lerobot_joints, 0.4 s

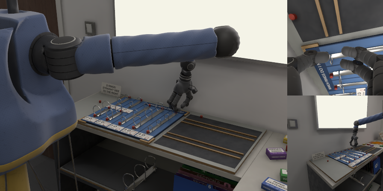R joints 98 52 -110 102 -66 6 -25, 770 -318 858, 4 18 -98, -96 27 1, 22, tips 0 -23 159, 15 22 161, -15 21 160. Torso joints 684. Base. Camera -735 -1113 1599, 77 52 -36, 56 -83 -1
{"j1.pos": 97.5, "j2.pos": 51.7, "j3.pos": -110.5, "j4.pos": 101.5, "j5.pos": -65.6, "j6.pos": 6.2, "j7.pos": -24.6, "grip.pos": 15, "thumb_x.pos": 0.0, "thumb_y.pos": -23.1, "thumb_z.pos": 158.6, "index_x.pos": 15.2, "index_y.pos": 21.9, "index_z.pos": 160.6, "middle_x.pos": -15.2, "middle_y.pos": 21.5, "middle_z.pos": 160.3, "t1.pos": 684.4, "forward.pos": 0.0, "left.pos": 0.0, "turn_left.pos": 0.0}

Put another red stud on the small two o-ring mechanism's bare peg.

{"j1.pos": 95.6, "j2.pos": 52.3, "j3.pos": -109.3, "j4.pos": 95.0, "j5.pos": -64.3, "j6.pos": 4.7, "j7.pos": -14.5, "grip.pos": 15, "thumb_x.pos": 0.0, "thumb_y.pos": -23.0, "thumb_z.pos": 158.6, "index_x.pos": 15.2, "index_y.pos": 22.0, "index_z.pos": 160.7, "middle_x.pos": -15.2, "middle_y.pos": 21.3, "middle_z.pos": 160.5, "t1.pos": 684.1, "forward.pos": 0.0, "left.pos": 0.0, "turn_left.pos": 0.0}
